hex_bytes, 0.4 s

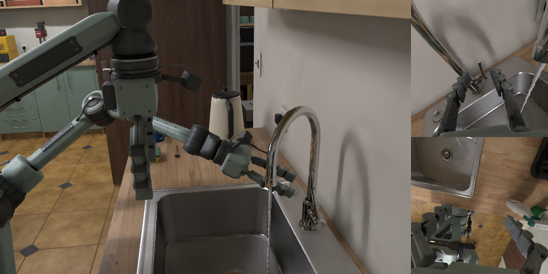R -100 257 502, 0 100 0, 9 0 -100, 116. L 182 429 786, 89 43 -17, -26 15 -95, 50. Camera 1502, -1 36 93, 100 4 0

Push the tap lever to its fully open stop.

800801800800800800000807806818800800800926
